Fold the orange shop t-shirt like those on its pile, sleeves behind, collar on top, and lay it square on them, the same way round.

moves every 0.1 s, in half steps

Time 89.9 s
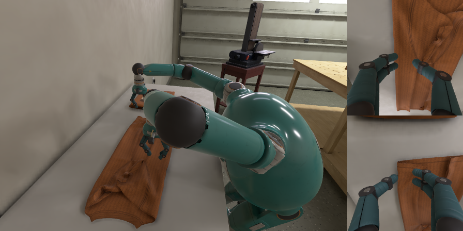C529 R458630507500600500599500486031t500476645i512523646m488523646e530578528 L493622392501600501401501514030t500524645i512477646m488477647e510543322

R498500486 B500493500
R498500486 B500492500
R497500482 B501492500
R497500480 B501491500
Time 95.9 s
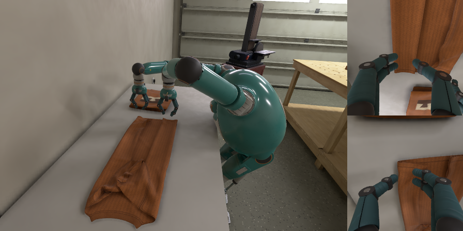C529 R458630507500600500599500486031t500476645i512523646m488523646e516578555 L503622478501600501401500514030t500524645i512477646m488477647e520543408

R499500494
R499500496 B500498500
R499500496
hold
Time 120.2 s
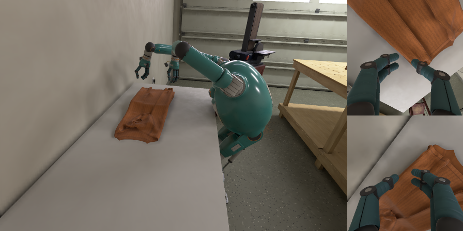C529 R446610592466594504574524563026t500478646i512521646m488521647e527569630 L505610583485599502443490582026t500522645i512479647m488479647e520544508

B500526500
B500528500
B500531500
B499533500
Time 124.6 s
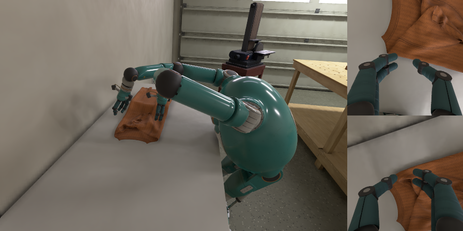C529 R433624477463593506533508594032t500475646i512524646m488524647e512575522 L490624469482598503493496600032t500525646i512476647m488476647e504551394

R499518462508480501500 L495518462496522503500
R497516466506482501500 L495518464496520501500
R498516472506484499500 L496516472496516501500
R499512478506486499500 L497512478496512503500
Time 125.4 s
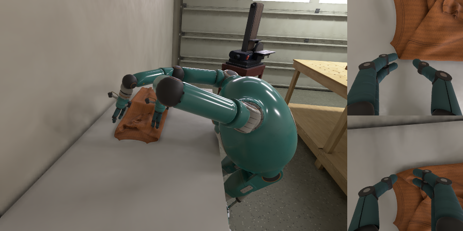C529 R433629467461592506514500599032t500475646i512524646m488524647e512578512 L488629459480598503514500599032t500525646i512476647m488476647e505554385

R500510498504500499500 L498510500500494500500
R501520492506500499500 L496520499500490500500
R502530488510500499500 L494530499500488500500
R501534490512500498500 L492534499502486502500
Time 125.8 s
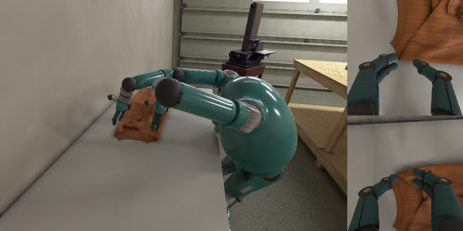C529 R433633465462592510514496599032t500475646i512524646m488524647e512579508 L487633459480598502508500600032t500525646i512476647m488476647e504555386

R500536488512500496500 L492536499502484502500
R502534488512500496500 L494536499500484502500e493508509
R503530490510500499500 L494530499500486502500
R501526492508500499500 L494524499502490500500
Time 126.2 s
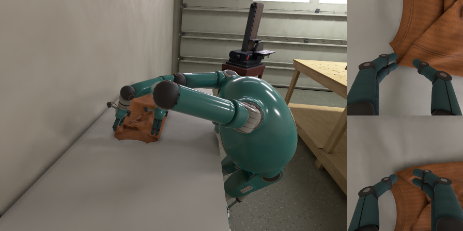C529 R433640463464592517514487598032t500475646i512524646m488524647e514584498 L486640458478598500497499600032t500525646i512476647m488476647e502558388

R499522496 L496522499500494500500
R500518498 L500520498
R500516500 L500518502
R500516498 L500518502
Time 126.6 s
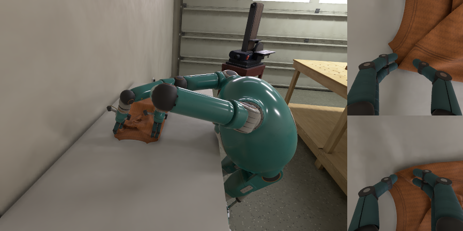C529 R433644462464592519514485598032t500475646i512524646m488524647e515587494 L485645458478598499494499600032t500525646i512476647m488476647e501561389

R500516500 L500518500
R500516500 L500516500
L500510500
hold
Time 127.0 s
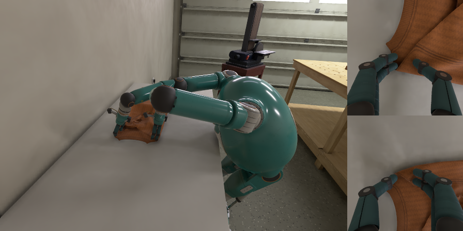C529 R433647462464592519514485598032t500475646i512524646m488524647e516589494 L485648458478598500494499600032t500525646i512476647m488476647e500562389

R500500500
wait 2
R500502500 L500502500
R500506500 L500506500
R500508500 L500508500
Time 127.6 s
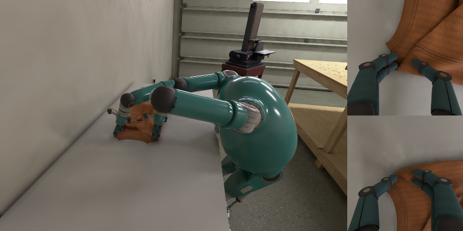C529 R433648462464592519514485598032t500475646i512524646m488524647e516589493 L485649458478598500494499600032t500525646i512476647m488476647e500563389

R500506500 L500506500
R500506500 L500506500
R500506500 L500508500
R500506500 L500508500
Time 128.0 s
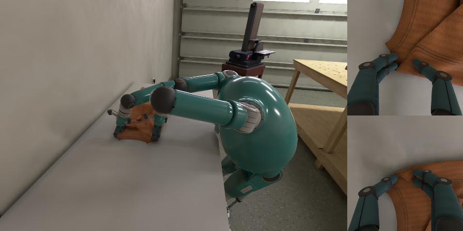C529 R433649462464592519514485598032t500475646i512524646m488524647e516590493 L485650458478598500494499600032t500525645i512476647m488476646e500563390

R498506500
R498508500
hold
R500506502
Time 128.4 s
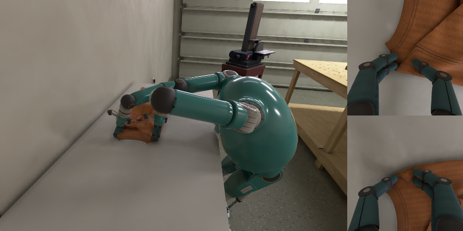C529 R433650462464591518514486598032t500476645i512524646m488524647e516590493 L485650458478598500494499600032t500525645i512476647m488476646e500564390

Lm500500501
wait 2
Rt500502500i500498500m500498500 Lt500498500i500503500m500502501
R501506504502500500500t500504500i500495500m500495500 L500506500t500495500i500505500m500504500
R501508506 L501506504498500500500i500505500m500505500
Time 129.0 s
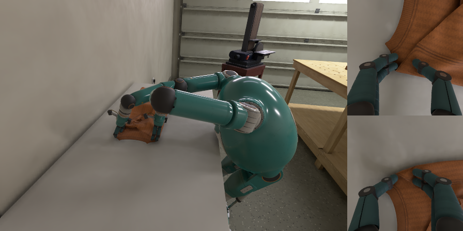C529 R433650462464591519514485598029t500476645i512523646m488523647e516590494 L485649458478598499494499600029t500523645i512478647m488477647e500564390

R501506506504500499500t500504500i500496500m500495500 L499506506t500495500i500505500
R501506506t500504500i500495500m500495500 L499506506498500500500t500495500i500505500m500505500
R501508504504500497500t500504500m500495500 L499506506498500500500t500496500i500505500m500505500
R501508506t500504500i500496500m500495500 L499506506498500500500t500495500i500505500
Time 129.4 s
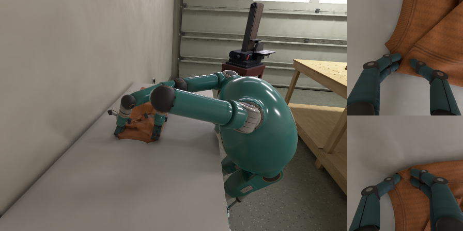C529 R433650464464591521514483598019t500481645i512517646m488518646e516590493 L485650460478598498494501600019t500518645i512484647m488480646e499564392

R501506506502500500500t500504500i500495500m500496500 L499506506498500500500t500495500i500505500m500505500
R501508506502500500500t500504500m500495500 L499506506496500501500i500505500m500505500
R501508506502500498500t500504500i500495500m500496500 L501506506t500495500i500505500
R501508504504500497500t500504500i500495500m500496500 L501506504498500500500t500496500i500505500m500505500
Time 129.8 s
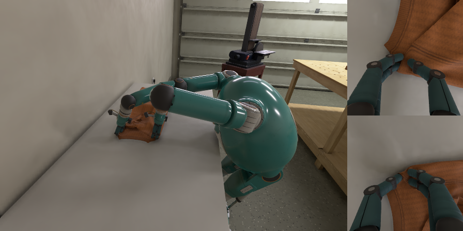C529 R434650465464591522514481597011t500485645i512513646m488513646e516590494 L485650461477597496494503600010t500513645i512489647m488483647e499563395

R501508504t500504500i500495500m500497501 L499506504498500500500t500496500i500506500m500505500
R501508506502500500500t500504500i500495500m500497501 L499506504496500499500t500495500i500506500m500505500
Rt500505500i500495500m500496500 L499508504t500495500i500506500m500506500
Rt500505500i500495500m500496501 Lt500495500i500507499m500506500
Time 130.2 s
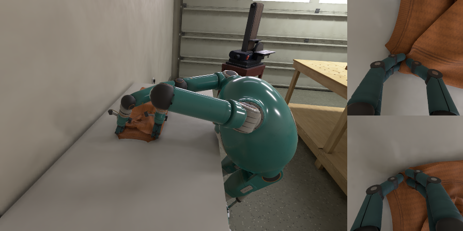C529 R434650466464590524514479597004t500488646i512508647m488510646e516590494 L485649462478597494494505600004t500510646i512493648m488485647e499563397

Rt500505500i500495500m500497501 L500508500500500500500t500499500i500507499m500507500
R500508498t500506500i500494500m500496501 L500506500m500508499
Rt500505498i500496498m500498499 Lt500500499m500508499
Rt500517492i500487494m500488495 Lm500508498
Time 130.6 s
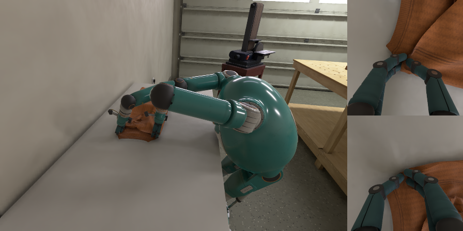C529 R434650466465590524514479597001t500489647i512505648m488509647e516590494 L485649462477597494494505600000t500510646i512496648m488490648e499563397

R500508498t500527484i500479488m500480490 Lm500508499
Rt500531481i500475486m500476488 Lm500508499
hold
Rm500481490 Lt500491496i500509496m500508496
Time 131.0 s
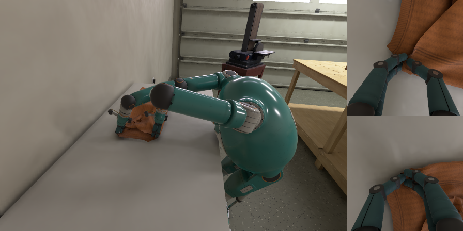C529 R434650466465590524514479597000t500492646i512505647m488503645e516590494 L485649461477597493494505600000t500512646i512497648m488493648e499563397

Lt500480490i500517491m500516491
Lt500471483i500524486m500523487
Lt500472483m500522487
R500502500 L500502500i500514491
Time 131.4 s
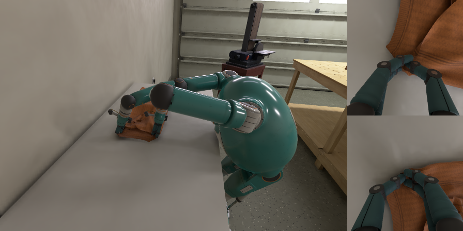C529 R434650466465590524514479597000t500492646i512505647m488503645e516590494 L485649462477597494494505600000t500507644i512509642m488494647e499563397

R501496504 L501496504
R501490506t500528482m500483491 L501488506
R501486506 L501484508t500481489i500507495m500519490
R501480510498500500500 L502480512t500486493i500503498m500514493
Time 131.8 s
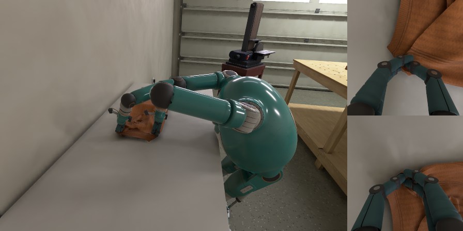C529 R434648467465590524514479597000t500492646i512505647m488502644e514588497 L485648463478597494494505600000t500506644i512509642m488494647e499562397

R503476518494500501500 L505476518500502502500t500490495i500501500m500512495
R502474526492500503500 L503474524503504504500
R504472528490500503500 L504474528503506504500
R504472526490500503500 L504474526
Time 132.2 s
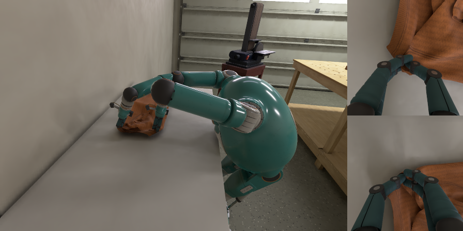C529 R434643471463591520514484598000t500493646i512505647m488502644e512583510 L486643467476597495496504600000t500507644i512508643m488494647e500560400

R504472526492500503500 L504472526500504502500
R504472526492500503500 L504472526501504504500
R502472526490500503500 L504474526503506504500
R502474528490498503500 L504474526503506504500
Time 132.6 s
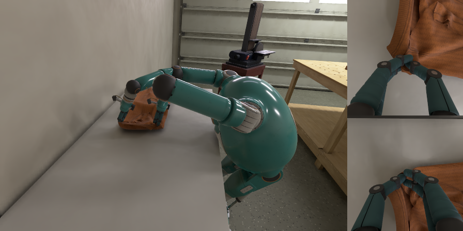C529 R435636477460591514514491599000t500493646i512505647m488502644e511579522 L487636473473596497500503600000t500507644i512508643m488494647e500557404

R502474526490498503500 L503472524
R502472526490500503500 L504472526500504502500
R504472526492500503500 L506474525503506504500
R503478520494500503500 L503480520e508482513
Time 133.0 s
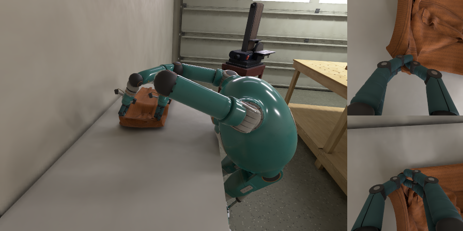C529 R435630482458590508514498599000t500493646i512505647m488502644e512576533 L487631478471596499503502600000t500507644i512508643m488494647e501554407

R501490510 L501490510e505488509
hold
hold
hold
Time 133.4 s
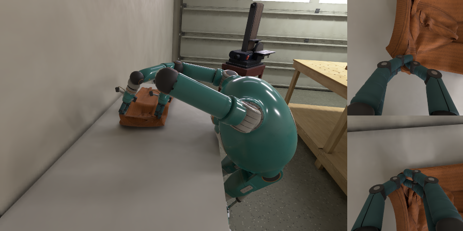C529 R436628484457590506514500599000t500493646i512505647m488502644e513575535 L488629480470596500504502600000t500507644i512508643m488494647e502553408

R500500500
hold
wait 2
R502484514496500503500 L502484512504496501500
R504468526490500503500 L503468524510492501500
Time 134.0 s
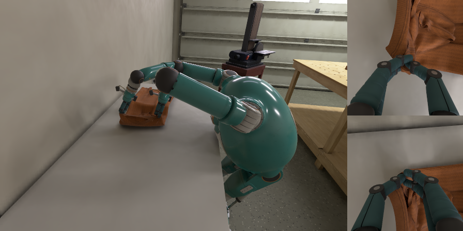C529 R436627485457590505513501599000t500493646i512505647m488502644e513575536 L488627481470595501503500600000t500507644i512508643m488494647e502552408

R505460534488500504500 L506460529512490500500
R505462532490500503500 L506462529512490500500
R502464530490500503500 L504462528512490500500
R502462530490502503500 L504462528512490500500
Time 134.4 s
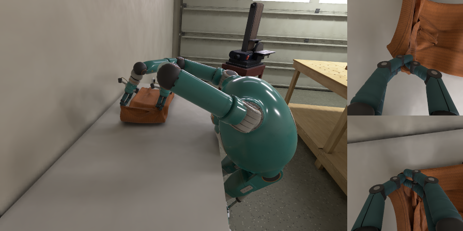C529 R436618493454589497514510599000t500493646i512505647m488502644e516572546 L489618488469595508495490599000t500507644i512508643m488494647e504550410

R505462532490502503500 L506462527512490500500
R505462532488500504500 L506462529512490502500
R503464532489500506500 L506462529512490502500
R504466530490500503500 L504462528512490500500
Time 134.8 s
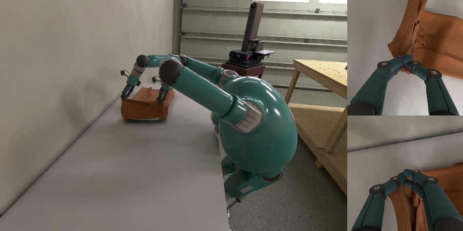C529 R437610499451586491514518597000t500493646i512505647m488502644e520570555 L490609495468594514487481597000t500507644i512508643m488494647e505547412

R504468526 L503468524
R503472522498500500500 L503474520
R503472524 L503472524502500500500
R504470526 L506468527
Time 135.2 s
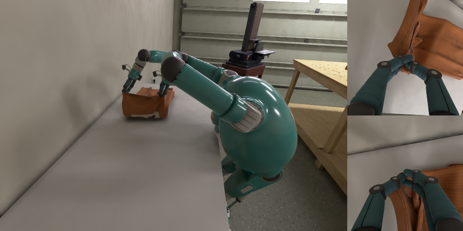C529 R438603505450586489513520597000t500493646i512505647m488502644e522568559 L491603500468593516485479597000t500507644i512508643m488494647e507545415

R502464530 L506464529
R505460534 L505460534
R505458538 L505456536e521480535
R503456538 L507456537
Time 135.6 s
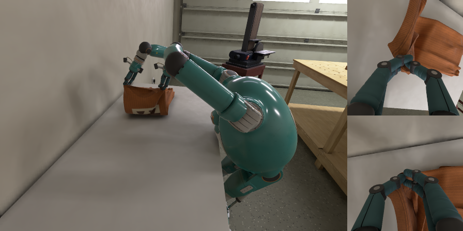C529 R439594512451586489513520597000t500493646i512505647m488502644e525565562 L492594507468593516485479597000t500507644i512508643m488494647e510541422

R505456538 L507456537
R505454538 L505454538
R505456536 L505456536
R505460534 L505460534
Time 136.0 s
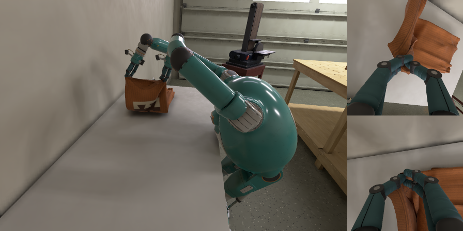C529 R440585520451586489513520597000t500493646i512505647m488502644e528561564 L493584515468593516486479597000t500507644i512508643m488494647e515539431

R503462534 L507462531
R504466528 L506466529
R503472524 L503470524500500502500
R503476520 L503476518
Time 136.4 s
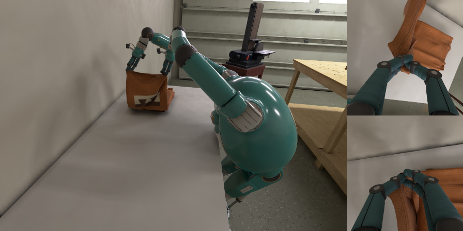C529 R440578526451586489513520597000t500493646i512505647m488502644e529558565 L494578521468593516486479597000t500507644i512508643m488494647e519537438

R502486512 L501486510
hold
hold
L500500500
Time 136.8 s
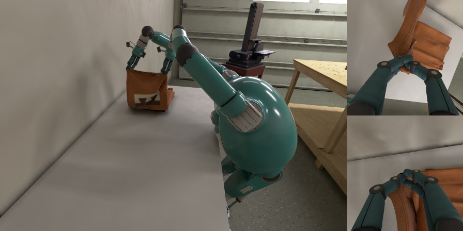C529 R441576527451586489513520597000t500493646i512505647m488502644e530558565 L494576522467593516486479597000t500507644i512508643m488494647e521537440

hold
hold
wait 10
R497500496 L500500498 B500499500
R497500494 L499500494 B500498500
